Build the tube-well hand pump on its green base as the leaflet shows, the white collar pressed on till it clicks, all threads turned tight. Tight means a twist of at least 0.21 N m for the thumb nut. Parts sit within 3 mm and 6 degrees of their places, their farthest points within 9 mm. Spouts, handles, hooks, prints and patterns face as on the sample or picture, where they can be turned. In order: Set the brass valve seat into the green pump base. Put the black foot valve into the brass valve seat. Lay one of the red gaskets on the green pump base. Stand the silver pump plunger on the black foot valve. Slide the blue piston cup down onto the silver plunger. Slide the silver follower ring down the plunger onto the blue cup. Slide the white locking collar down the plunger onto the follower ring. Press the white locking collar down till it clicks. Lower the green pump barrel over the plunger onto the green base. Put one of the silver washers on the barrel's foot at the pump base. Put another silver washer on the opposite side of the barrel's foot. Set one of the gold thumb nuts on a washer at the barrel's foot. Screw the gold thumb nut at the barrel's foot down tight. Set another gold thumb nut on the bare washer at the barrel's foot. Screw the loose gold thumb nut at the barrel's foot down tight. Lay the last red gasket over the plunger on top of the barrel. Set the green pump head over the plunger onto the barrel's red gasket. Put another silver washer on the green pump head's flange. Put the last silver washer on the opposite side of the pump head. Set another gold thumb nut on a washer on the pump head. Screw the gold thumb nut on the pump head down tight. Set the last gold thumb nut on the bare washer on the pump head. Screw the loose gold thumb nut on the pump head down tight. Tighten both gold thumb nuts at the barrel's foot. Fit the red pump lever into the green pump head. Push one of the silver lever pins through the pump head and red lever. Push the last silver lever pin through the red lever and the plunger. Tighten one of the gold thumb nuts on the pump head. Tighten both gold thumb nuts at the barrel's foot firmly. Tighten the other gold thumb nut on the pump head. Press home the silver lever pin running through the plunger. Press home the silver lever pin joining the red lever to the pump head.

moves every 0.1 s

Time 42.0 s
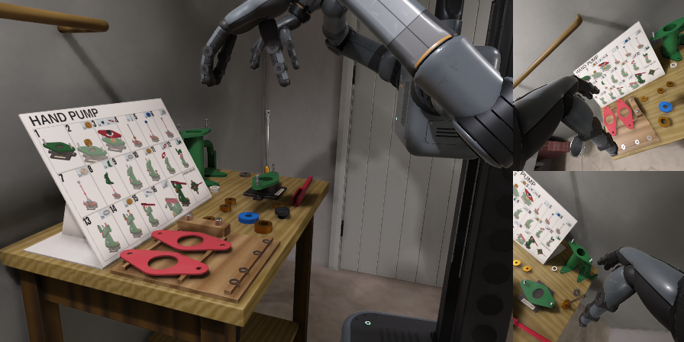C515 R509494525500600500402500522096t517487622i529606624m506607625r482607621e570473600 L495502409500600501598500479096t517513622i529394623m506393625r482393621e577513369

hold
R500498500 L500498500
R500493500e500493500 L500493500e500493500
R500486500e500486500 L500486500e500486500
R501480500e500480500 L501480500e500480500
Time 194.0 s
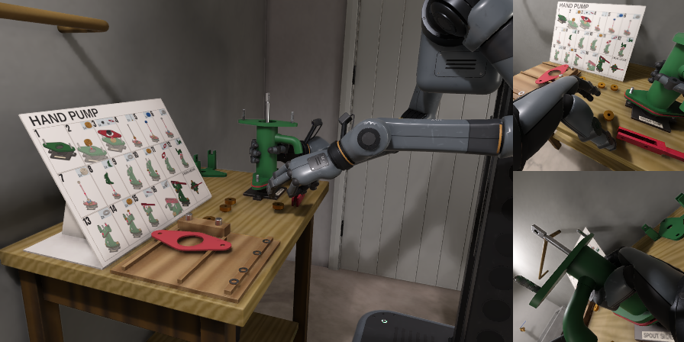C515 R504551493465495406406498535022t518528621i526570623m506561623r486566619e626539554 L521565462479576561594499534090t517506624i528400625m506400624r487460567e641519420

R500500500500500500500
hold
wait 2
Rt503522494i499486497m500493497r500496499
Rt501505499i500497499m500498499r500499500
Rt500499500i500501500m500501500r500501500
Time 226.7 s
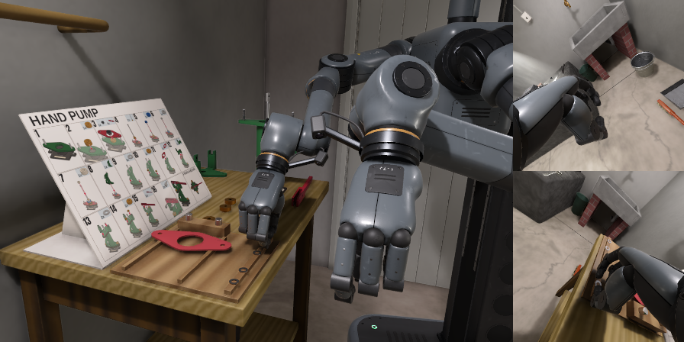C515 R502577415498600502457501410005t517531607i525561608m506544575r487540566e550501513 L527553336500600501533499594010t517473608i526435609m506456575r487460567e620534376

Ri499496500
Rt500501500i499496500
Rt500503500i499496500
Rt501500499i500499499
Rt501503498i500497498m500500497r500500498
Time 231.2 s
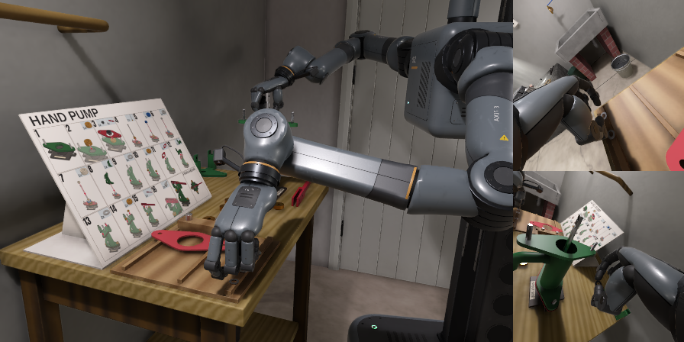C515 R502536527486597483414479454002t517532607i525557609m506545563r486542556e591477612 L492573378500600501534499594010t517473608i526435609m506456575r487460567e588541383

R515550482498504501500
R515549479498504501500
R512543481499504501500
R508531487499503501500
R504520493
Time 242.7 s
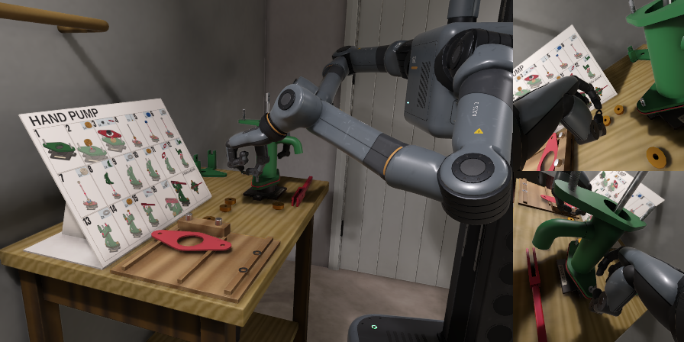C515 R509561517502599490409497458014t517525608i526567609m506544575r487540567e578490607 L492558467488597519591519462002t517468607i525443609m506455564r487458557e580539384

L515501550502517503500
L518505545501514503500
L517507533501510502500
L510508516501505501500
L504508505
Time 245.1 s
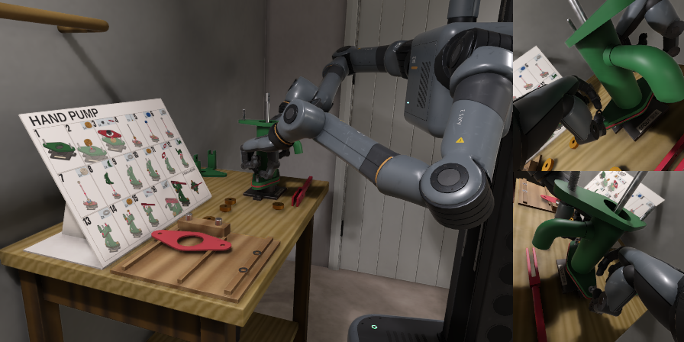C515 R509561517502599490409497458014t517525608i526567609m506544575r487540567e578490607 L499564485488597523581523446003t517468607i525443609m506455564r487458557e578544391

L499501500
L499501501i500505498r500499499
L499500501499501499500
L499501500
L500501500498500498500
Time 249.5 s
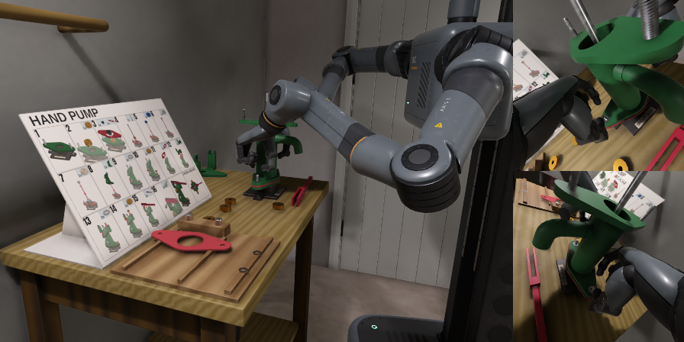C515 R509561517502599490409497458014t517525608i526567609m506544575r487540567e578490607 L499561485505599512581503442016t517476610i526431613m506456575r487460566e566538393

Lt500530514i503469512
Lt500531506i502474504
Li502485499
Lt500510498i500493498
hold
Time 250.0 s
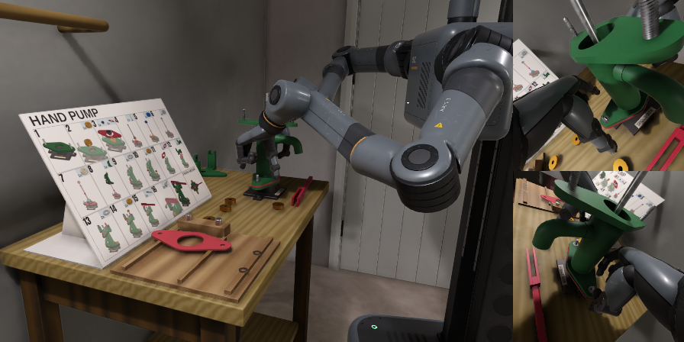C515 R509561517502599490409497458014t517525608i526567609m506544575r487540567e578490607 L499561485505599512581503442069t517511622i529395624m506456575r487460566e566538393

hold
hold
L489503494499499499500t500489502i500502500
L477506487498498499500t500484502i499507500
L468509482497498499500t500483502i499509500
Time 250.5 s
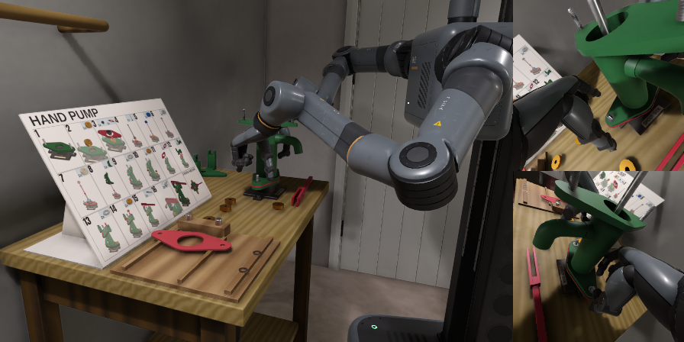C515 R509561517502599490409497458014t517525608i526567609m506544575r487540567e578490607 L496562483506599511582501443063t517508623i528401626m506456575r487460566e564537393

L466512481497497499500t500487500i499508499
L472516484497497499500t500488500i499507499
L481520489498498499500t500487500i499510500
L491514495499499500500t500493500i499511500
Li499511500
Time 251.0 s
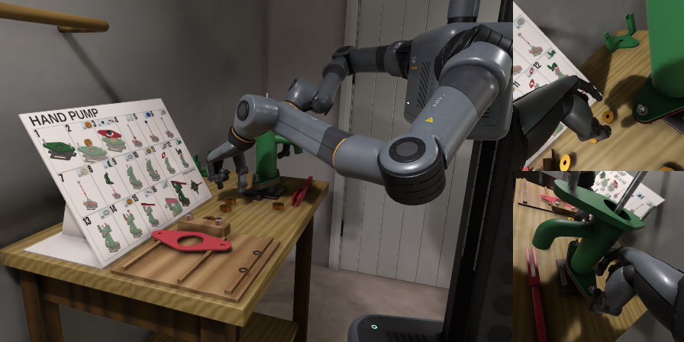C515 R509561517502599490409497458014t517525608i526567609m506544575r487540567e578490607 L482570475508600506584497446032t517485624i527418625m506456575r487460566e561536395

Lt500499500i499510500
Li499505500
L500500500t500499500i500503500
Lt500497500
Lt500499500i500503500
Lt500495499i499507498m500500498r500500499
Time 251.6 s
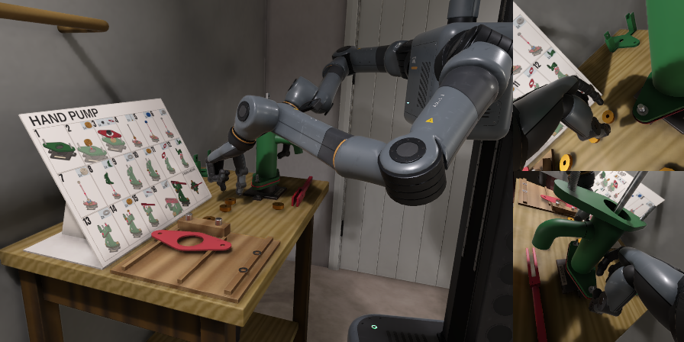C515 R509561517502599490409497458014t517525608i526567609m506544575r487540567e578490607 L482570475507600506584497446025t517482624i526427625m506456575r487460566e561536395

L500501500t500499500i500501500m500501500r500500501
L500508500t500498500i500498500
L499515500m500500501r500500501
L500517500
L500514500
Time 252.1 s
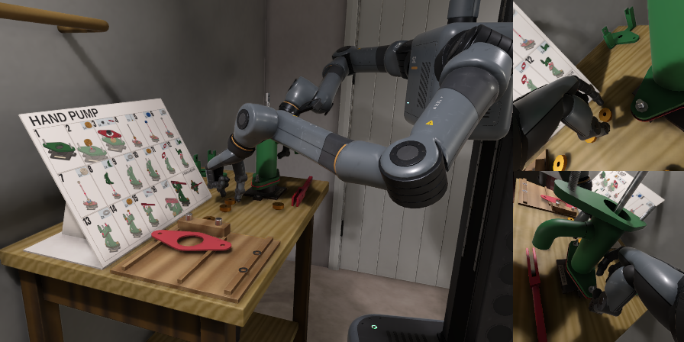C515 R509561517502599490409497458014t517525608i526567609m506544575r487540567e578490607 L482575475507600506584497446022t517480624i526427625m506456575r487460567e562537396

L500508500
hold
hold
Lt500497500i500503500
Lt500495500i500505500
Lt500495500
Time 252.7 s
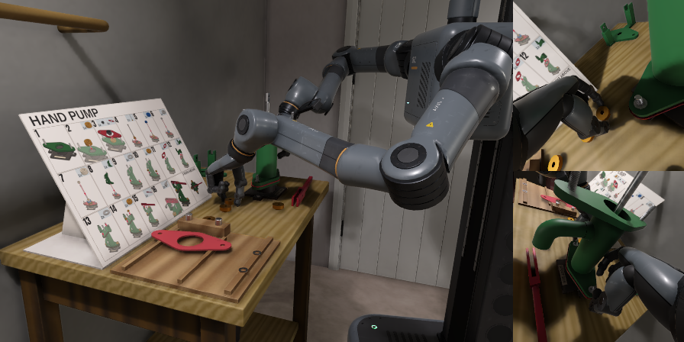C515 R509561517502599490409497458014t517525608i526567609m506544575r487540567e578490607 L482577475507600506584497446017t517477624i526431625m506456575r487460567e563538396

Lt500495500i500505500
Lt500496500i500505500
Lt500496500i500501500
Lt500497499i500504499m500500499r500500499
Lt501493498i500507498m500500497r500500497
Li499509497
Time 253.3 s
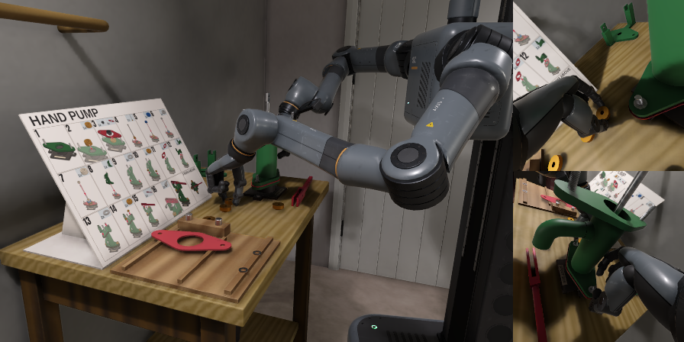C515 R509561517502599490409497458014t517525608i526567609m506544575r487540567e578490607 L482577475507600506584497446013t517474623i525433625m506456574r487460566e563538396

Lt501492499i499509498m500500497r500500497
Lm500500497r500500497
Lt501492498m500500497r500500497
Lt501492498m500500497r500500497
R502499501
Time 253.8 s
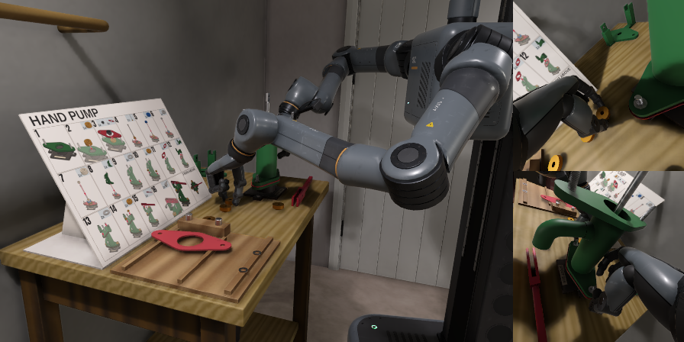C515 R509561517502599490409497458014t517525608i526567609m506544575r487540567e578490607 L482577475507600506584497446012t516474624i525434625m506456570r487460562e563538396

R510495505501506500500 Lm500500497r500500497
R519492509501511499500
R519492506501510499500
R514495502501507500500 Lm500500497r500499498
R510497500501505499500
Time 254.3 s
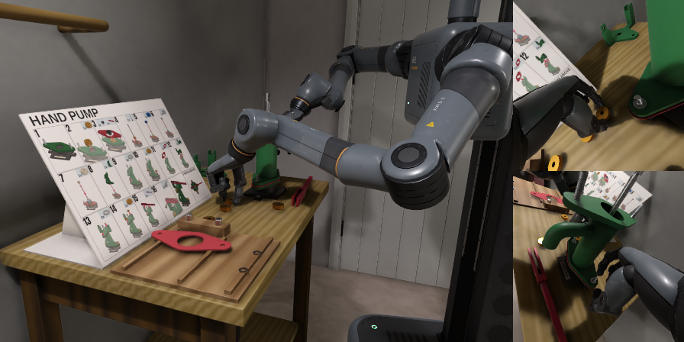C515 R517558520501600491405498470014t517525608i526567609m506544575r487540567e582489609 L482577475507600506584497446012t516473623i525434625m506456566r487459558e563538396

R510497499501505499500e500496501
R511497497501504500500e501505500 Lm500499499r500499499
R512497494501503500500e506535501
R511497497500504499500e516561501
R510496494501503501500e520586489
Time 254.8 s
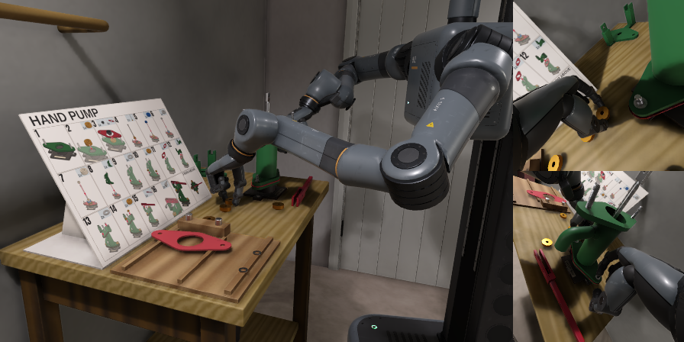C515 R522556518502600492403500478014t517525608i526567609m506544575r487540567e586502610 L482577475507600506584497446013t516473623i525434625m506455563r487458557e563538396

R508494496501503501500e528605471
R506495505500506500500e536600459
R506498509500507499500e531571459
R507498504501506500500e521550461
R507497500502504500500e516540460
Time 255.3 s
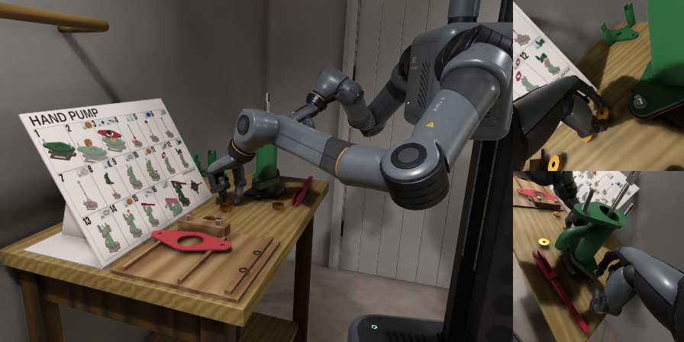C515 R526555518502600492401501485014t517525608i526567609m506544575r487540567e600545592 L482577475507600506584497446013t516473623i525434625m506455563r487458557e563538396

R507497499501504500500e516535458
R506498499501503500500e511523468
Re504509486
hold
hold
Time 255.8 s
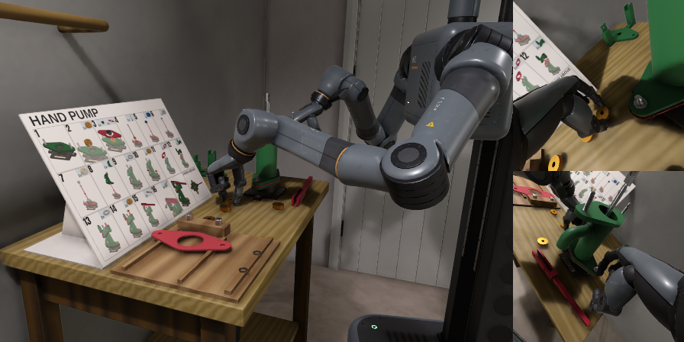C515 R529554518502600493400501490014t517525608i526567609m506544575r487540567e605555579 L482577475507600506584497446013t516473623i525434625m506455563r487458557e563538396

hold
hold
hold
L501491500
L503481501
L507469504
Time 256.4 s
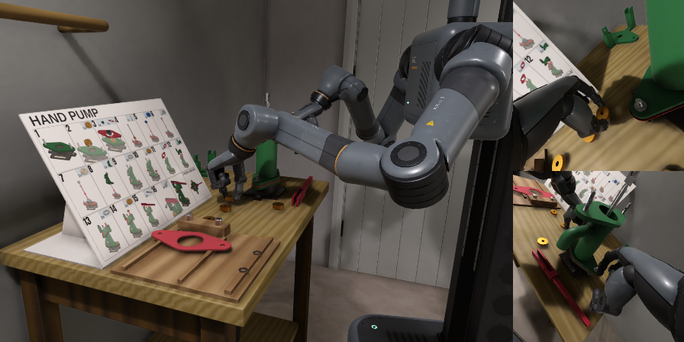C515 R529554518502600493401501490014t517525608i526567609m506544575r487540567e605555579 L483574475507600506584497446013t516473623i525434625m506455563r487458557e562537395

L513462507
L520459510t502492499r500499500
L526464513
L529476514
L528489514
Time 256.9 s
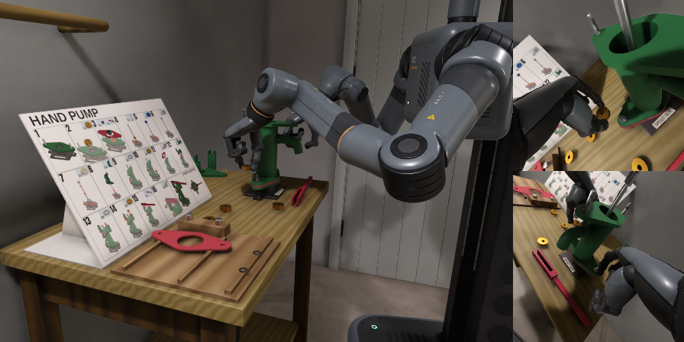C515 R529554518502600493401501490014t517525608i526567609m506544575r487540567e605555579 L494555481507600506584498446013t517474624i525434625m506455563r486457556e561534394

L519501509
L509508505
L502509501
L500507500
L500504500
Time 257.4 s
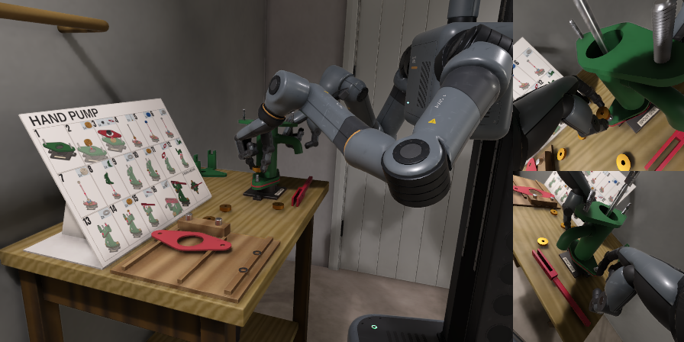C515 R529554518502600493401501490014t517525608i526567609m506544575r487540567e605555579 L499558483507600506584497446013t517474624i525434625m506455563r486457556e563536394

hold
hold
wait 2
L500501500
L500503500e499498499
L500505500
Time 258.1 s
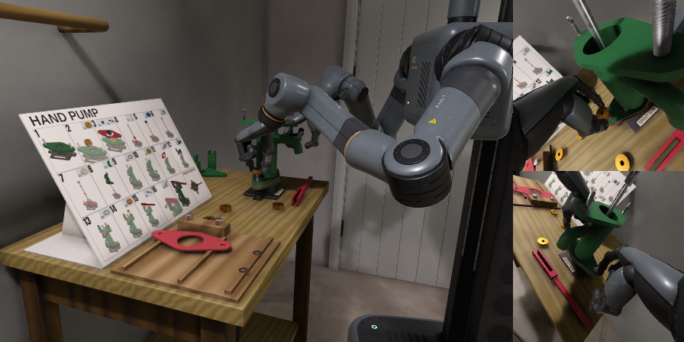C515 R529554518502600493401501490014t517525608i526567609m506544575r487540567e605555579 L499559483507600506584497446013t517474624i525434625m506455563r486457556e563536394

L500505500
L500506500
L500506500
L500505500
L500505500
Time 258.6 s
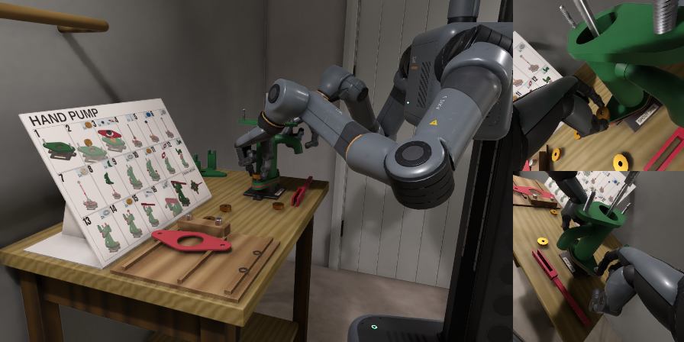C515 R529554518502600493401501490014t517525608i526567609m506544575r487540567e605555579 L499562483507600506584497446013t517473624i525434625m506455563r486457556e564537394

L500504500
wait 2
Lt501496499i500504499
Lt500501500i500501500
Li500499500
Lt500502500i500498500
Lt500502500i500498500
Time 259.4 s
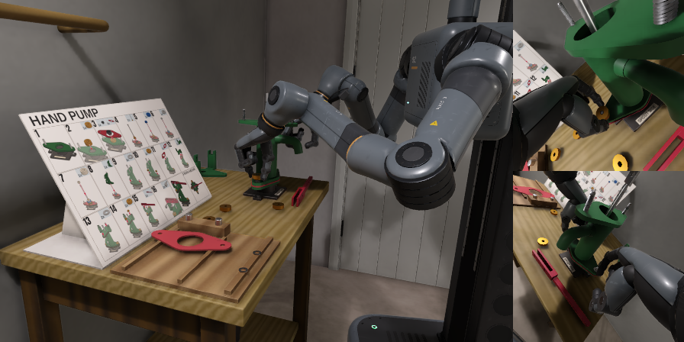C515 R529554518502600493401501490014t517525608i526567609m506544575r487540567e605555579 L499563483507600506584497446016t517475624i525432625m506455563r486457556e564537394

Lt500503500i500497500
Lt500504500i500496500m500501504r500501504
Lm500500506r500502506
Li500499500m500500506r500503507
Lm500500506r500502506
L501500499501502501500m500500505
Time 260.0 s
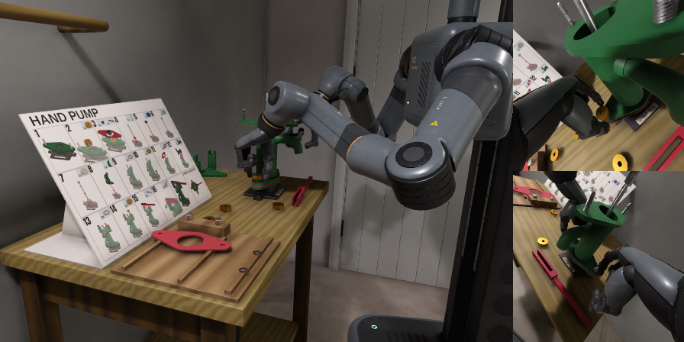C515 R529554518502600493401501490014t517525608i526567609m506544575r487540567e605555579 L499563483507600506584497446021t517479624i526428625m506455570r487460564e564537394

L501501498504506504500m500501504r500500503
L501502496507509506500
L501503495509510507500
L501503495509510506500m500500501
L501503495509510506500
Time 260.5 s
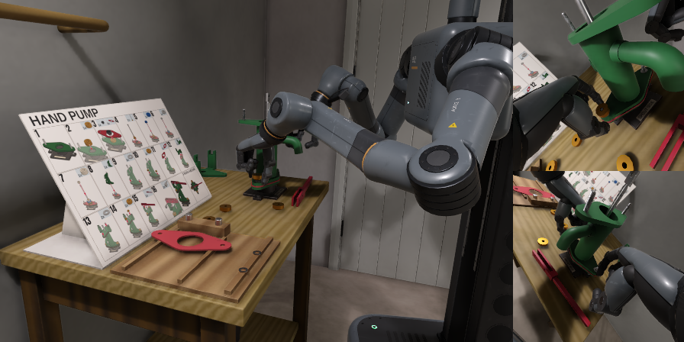C515 R529554518502600493401501490014t517525608i526567609m506544575r487540567e605555579 L499564482499598518575512435021t517479624i526428625m506456574r487460567e572537387

L501502497506507505500
L501501498503503503500i500501499
Li500502499
Li500503499
L500500500
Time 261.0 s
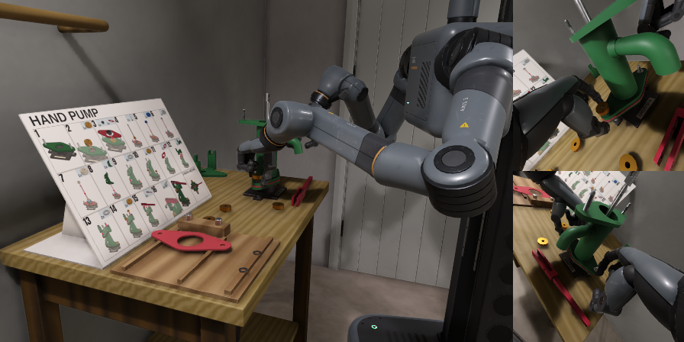C515 R529554518502600493401501490014t517525608i526567609m506544575r487540567e605555579 L499565481496597524570520431022t517479624i526426625m506456575r487460567e575536385

L507500500i500504500
L520501500
L526501497500501499500i499506499
L523501491
L510500485i499510498
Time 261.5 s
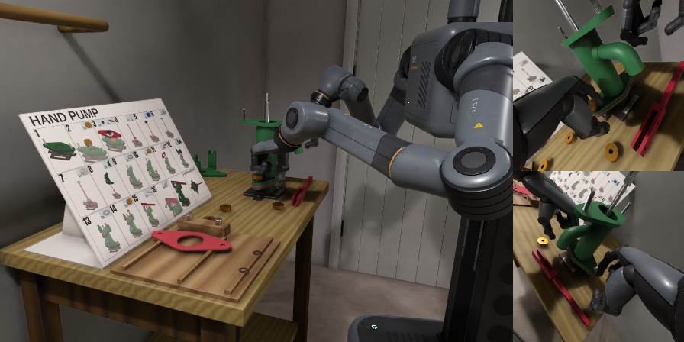C515 R529554518502600493400501490014t517525608i526567609m506544575r487540567e605555579 L508565479497597524569519430020t517479624i526430625m506456575r487460567e580536382

L497500482i499506499
L486500486i500499501
L478500491i500497501
L477500498i500494501
L480501507i501491501
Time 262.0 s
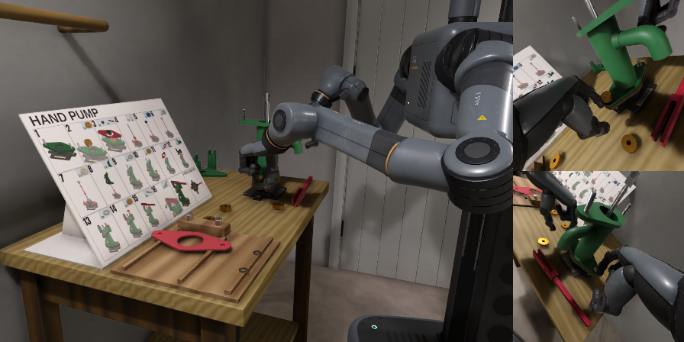C515 R529554518502600493401501490014t517525608i526567609m506544575r487540567e605555579 L500565474497597524569520431018t517479624i525433624m506456575r487460567e579533380

L490501514i501491501
L503500518i501492501
Re507511480 L515499517
Re500500500 L525499513
L526499504i500504500
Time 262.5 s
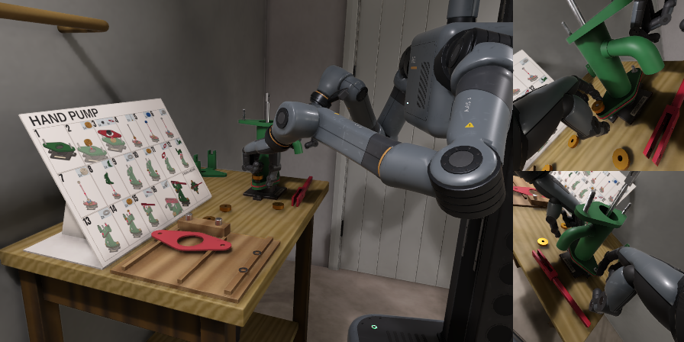C515 R529554518502600493400501490014t517525608i526567609m506544575r487540567e606556577 L504565481497597524569519431026t517479624i527418626m506456575r487460567e577536383

L521500495500500500500i499508500
L510501487i499510500
L498501482i499509499
Re506510483 L486500483i499507499
L476501488
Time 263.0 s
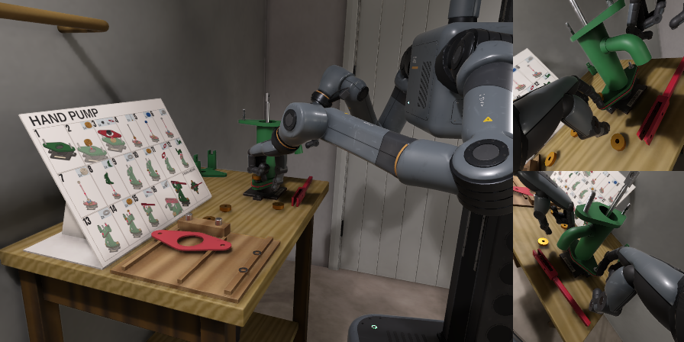C515 R529554518502600493401501490014t517525608i526567609m506544575r487540567e606556577 L505565475497597524569520431018t517480624i525434624m506456575r487460567e582533379

Re497494510 L475501498
L480501508i500496501
L491500515i500496500
L504499517i500495500
L516499516i500494501
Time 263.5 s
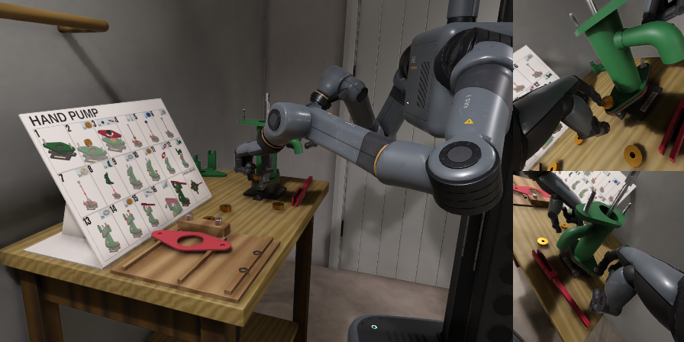C515 R529554518502600493401501490014t517525608i526567609m506544575r487540567e605555579 L498565478496597524570519431022t517479624i526426625m506456575r487460567e576535383

L526499514i500497500
L528499505
L522500494i499509499
L510500486i499510499
L497501482i499508499
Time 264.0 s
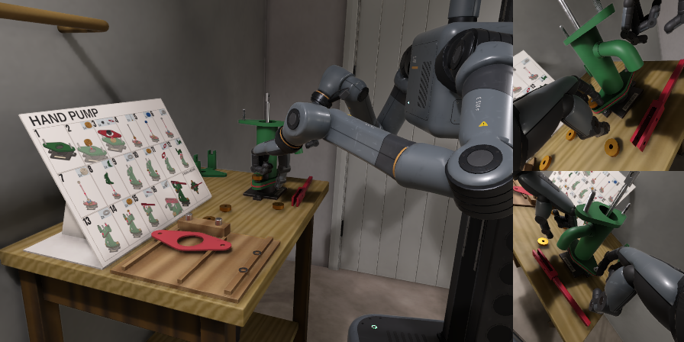C515 R529554518502600493400501490014t517525608i526567609m506544575r487540567e605555579 L508565478497597524569520431021t517480624i526428625m506456575r487460567e582535380

L486501485
L478501490
L476501497i500498501
L479501506i500494502
L490501514i501493502
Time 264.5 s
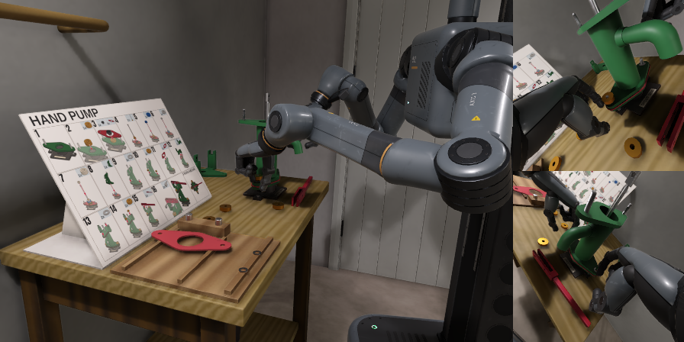C515 R529554518502600493401501490014t517525608i526567609m506544575r487540567e605555579 L498565476497597524570519431019t517479624i525432625m506456575r487460567e577533381

L503500518i500494501
L515500515
L525500513i500498500
L527499504i499505499
L523499494i499509499
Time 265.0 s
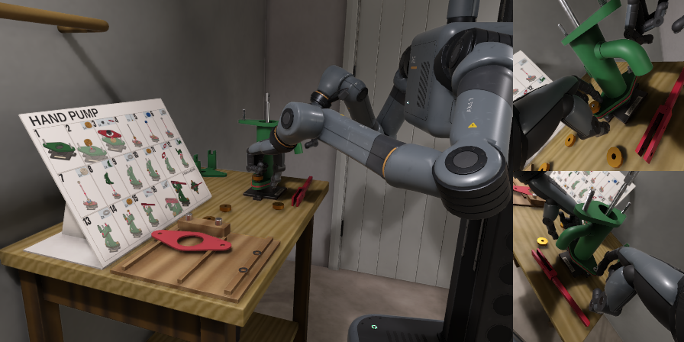C515 R529554518502600493400501490014t517525608i526567609m506544575r487540567e605555579 L506565481497597524570519431024t517480624i526422626m506456575r487460567e579536383

L511500486i499510499
L497501482i499508499
L486500485i500502500
L478500490i500499500
L476500497i500496501
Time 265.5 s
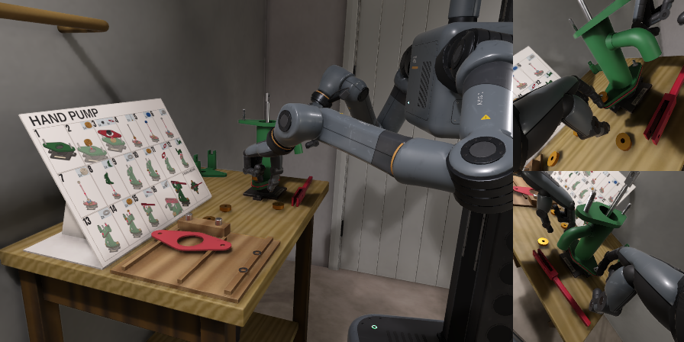C515 R529554518502600493401501490014t517525608i526567609m506544575r487540567e605555579 L502565474497597524569520431018t517480624i525435624m506456575r487460567e580532379

L480501507i501493501
L490501514i501492501
L503500518i501492501
L509499516i501493501
hold
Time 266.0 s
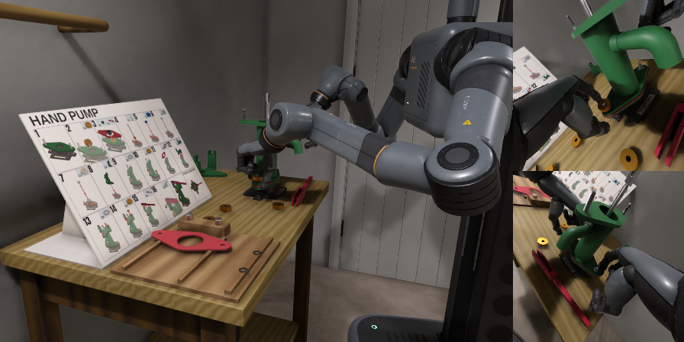C515 R529554518502600493401501490014t517525608i526567609m506544575r487540567e605555579 L499566480497597524570519431024t517479624i526423625m506456575r487460567e575535383

L505499504i500502500
Li500504500
Li499505500
Li499507499
L508500502i499507499
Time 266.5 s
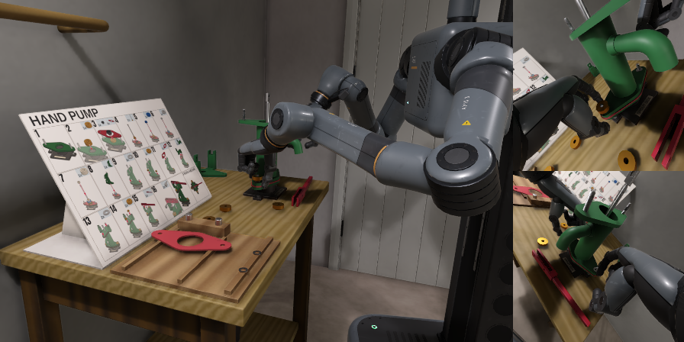C515 R529554518502600493400501490014t517525608i526567609m506544575r487540567e605555579 L500565480497597524570519431024t517480624i526423626m506456575r487460567e575535384

L519500504i499508499
L525500501i499510499
L522500493i499512498
L511500486i499511498
Re506510483 L498500483i500503499
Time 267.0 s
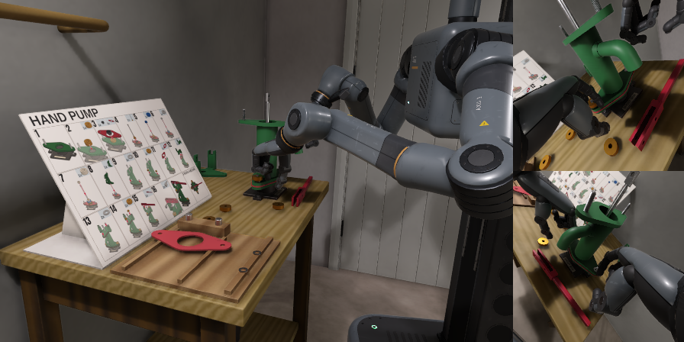C515 R529554518502600493401501490014t517525608i526567609m506544575r487540567e605555579 L508565478497597524570520431019t517480624i525433624m506456575r487460567e582535380

Re500500500 L486500486i500497501
L478500491i500495501
L477500499
L480500507i501492502
L488500510i501490502
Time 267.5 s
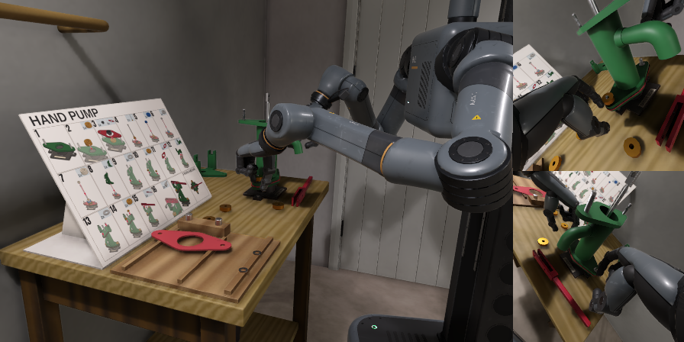C515 R529554518502600493401501490014t517525608i526567609m506544575r487540567e605555579 L498565475497597524570519431019t517479624i525432625m506456575r487460567e577533380

Re507511480 L495500508i501490502
hold
Re496493513 Li500498500
Li500502499
Li500504499
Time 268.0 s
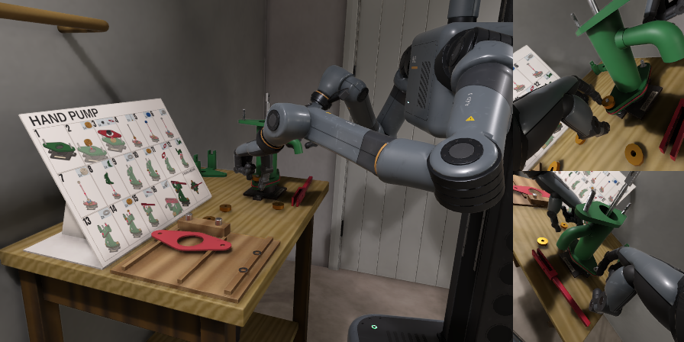C515 R529554518502600493400501490014t517525608i526567609m506544575r487540567e605555579 L498565477497597524570519431022t517480624i526426625m506456575r487460567e575533382

hold
L502500500
L503500502
L504500505i500502500
L505500506
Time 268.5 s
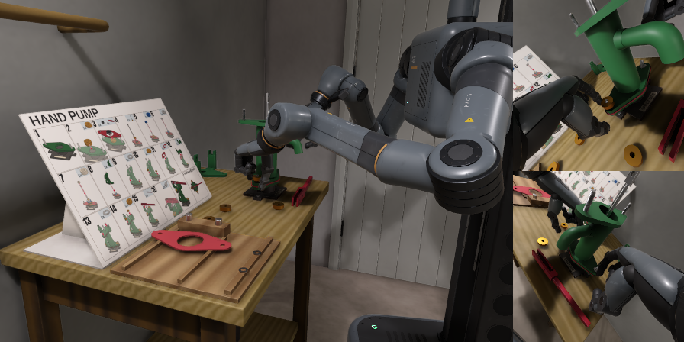C515 R529554518502600493401501490014t517525608i526567609m506544575r487540567e605555579 L498565478496597524570519431022t517480624i526427625m506456575r487460567e575534382

L506500506
L507500507i500504500
L509500506i499505499
L509500505i499507499
L509500504i499509498
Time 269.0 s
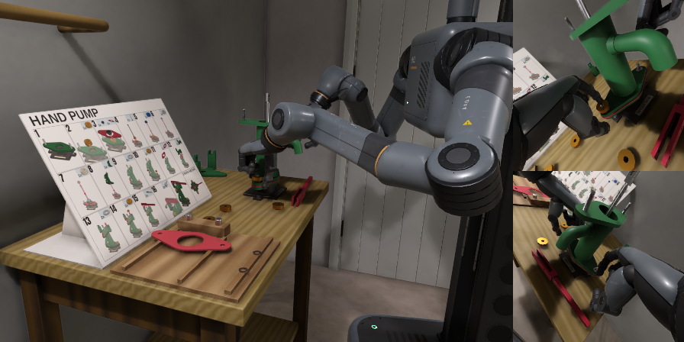C515 R529554518502600493401501490014t517525608i526567609m506544575r487540567e605555579 L500565480496597524570520431024t517480624i526422626m506456575r487460567e576535383

L509500503i499512498
L509500501i499513498
L509500500i499514498
L508500499i499516497
Re506510483 L508500497i498517497
